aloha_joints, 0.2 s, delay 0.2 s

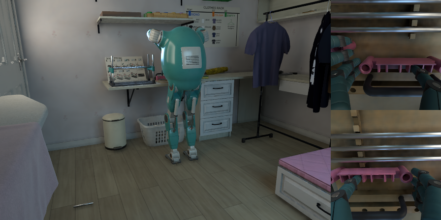R joints 109 48 -126 111 -91 41 167, 401 -165 806, 2 0 -100, -4 100 0, 111, tips 0 -64 146, 12 63 147, -12 63 147. L joints 112 17 -121 82 -66 45 161, 443 -27 805, 1 -1 -100, 4 100 -1, 112, tips 0 65 145, 12 -64 147, -12 -64 147. Torso joints 477. Base. Camera -2021 877 1067, 92 -32 -24, -34 -94 -2
[1.957, 0.299, -2.116, 1.427, -1.148, 0.789, 2.812, 0.88, 0.000, 0.065, 0.145, 0.012, -0.064, 0.147, -0.012, -0.064, 0.147, 1.904, 0.845, -2.203, 1.938, -1.583, 0.719, 2.913, 0.88, 0.000, -0.064, 0.146, 0.012, 0.063, 0.147, -0.012, 0.063, 0.147, 0.477, 0.000, 0.000, 0.000]

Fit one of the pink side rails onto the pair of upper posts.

[1.957, 0.300, -2.116, 1.427, -1.148, 0.789, 2.812, 0.68, 0.000, 0.039, 0.147, 0.012, -0.043, 0.149, -0.012, -0.043, 0.148, 1.904, 0.845, -2.203, 1.938, -1.583, 0.719, 2.912, 0.81, 0.000, -0.057, 0.146, 0.012, 0.057, 0.147, -0.012, 0.057, 0.147, 0.477, 0.000, 0.000, 0.000]
